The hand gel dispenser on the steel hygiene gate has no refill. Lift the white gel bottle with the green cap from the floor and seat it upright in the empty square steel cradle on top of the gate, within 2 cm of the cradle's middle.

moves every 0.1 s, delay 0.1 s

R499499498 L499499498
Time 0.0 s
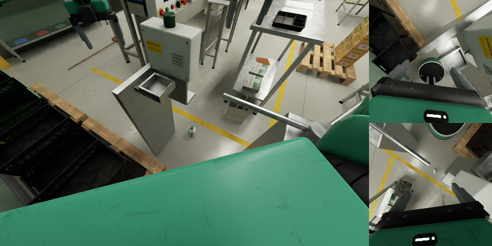C558 R553550384499600500403499476110e617507317 L426563376500600500597500524110e380519295

R495499494499501501500 L498499498
R488500487497504503500 L496499498
R478502479495507506500 L493499498500500499500
R470504472494509509500 L490498498499501499500
R464506468493510510500e500502501 L488498498499501499500
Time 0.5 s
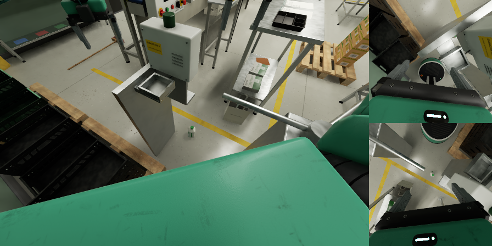C558 R546551378492600495402492484110e617507317 L424563376501600499597499523110e379520294

R462508467492511511500e499501502 L488498498500501498500
R460509468491511511500e498503504 L488499498
R459510469491511510500e496504506 L489499498499500499500
R458512471491512510500e495504507 L489499498499500499500
R458514472492512510500e494504508 L489498498500501499500
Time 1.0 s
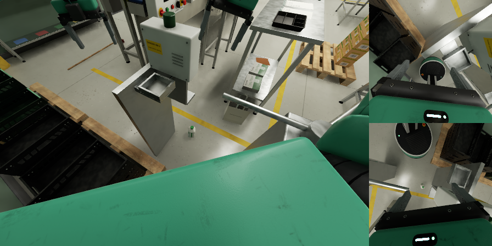C558 R525556361471594483404472508110e618508318 L418562376503600498597497522110e377521293

R458515473492512510500e492505510 L489498498500501499500
R457515474491512509500e490504511 L489498498
R457516476491512509500e487503512 L489499499499501499500
R458517478492512509500e487505513 L488499499
R459518480492513509500e485504513 L489499499
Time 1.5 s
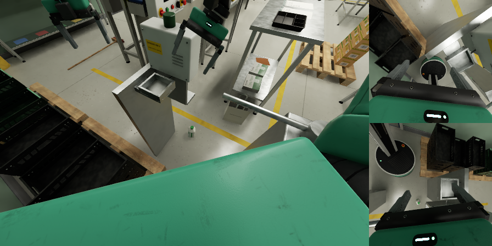C558 R501565348452585478415461535110e614510322 L412562376505600497598496521110e375522291

R460517481492513508500 L489499499500500499500
R461516482492513508500 L489498498
R462516483493514508500 L489498499501501499500
R465516485493514508500e479498511 L489499499
R467515486493514507500e476495510 L489499499
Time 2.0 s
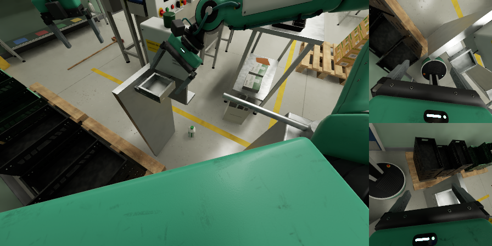C558 R480574338435573480433457560110e605510329 L405562376507600497598494520110e373523290

R469514488493514507500e475494509 L489499499500500499500
R471513489493514507500e473492508 L490499500
R473511490493514507500e470487505 L490499500
R475510490493514507500e467485503 L490498500500501500500
R477509490493515506500 L489498499501501499500
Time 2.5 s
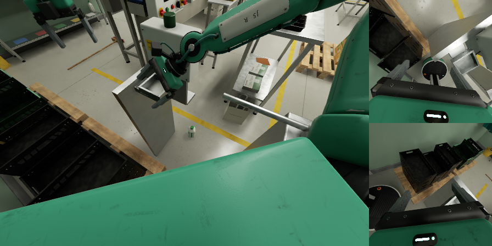C558 R464581332422562489457460581110e590504332 L399562376508600497598493519110e371523289

R480508491493515506500 L489499500
R482506491493514506500 L489499500
R484505492493514506500 L490499500
R487504494494513506500 L492499500501501500500
R492503496496510504500 L494498500
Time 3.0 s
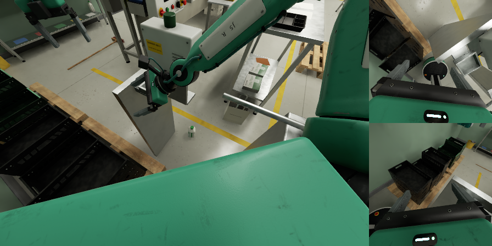C558 R453585328415552504486469594110e571495331 L393562377509600498598492518110e370524288

R496501497497505502500 L497498500
R499499498499502501500e495500501
R501499499e497500500
Re500502501
hold
